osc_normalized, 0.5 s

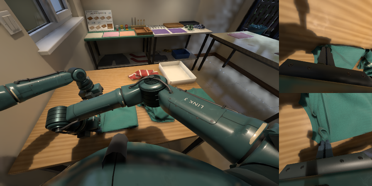R 348 148 836, 21 -25 -95, -3 -97 24, 3. L 515 149 837, -7 -26 -96, 0 -97 26, 2. Base. Head -10 46. Camera 108 -14 1308, 68 -12 -72, -17 -99 0

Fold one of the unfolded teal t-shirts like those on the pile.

[0.008, 0.009, -0.009, -0.013, 0.004, 0.001, 0.67, -0.005, 0.009, -0.014, -0.006, 0.003, -0.007, 0.69, 0.000, 0.000, 0.000, 0.000, 0.000]
